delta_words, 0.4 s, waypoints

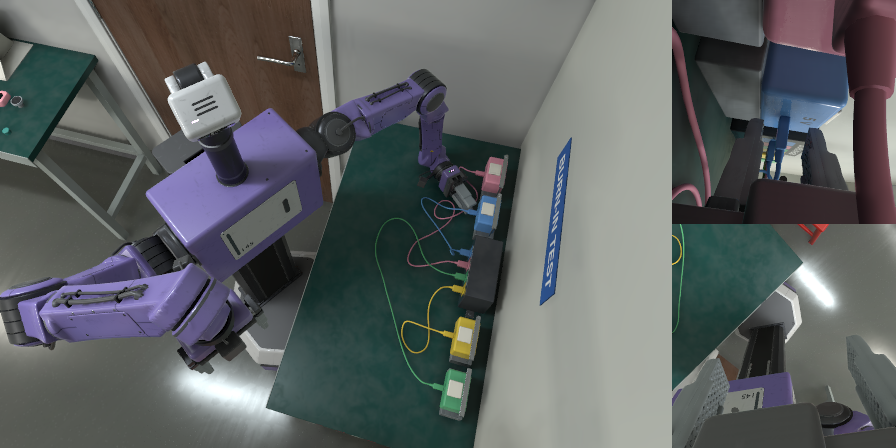R -195 752 160, 0 100 0, -76 0 -65, 94. L 340 1320 680, 46 0 -89, 0 -100 0, 32. Base. Camera 1381, -4 90 43, 100 5 0

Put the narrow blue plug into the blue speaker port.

R right 0 L left 34 up 59 away 30 tipaway 0 B500500500
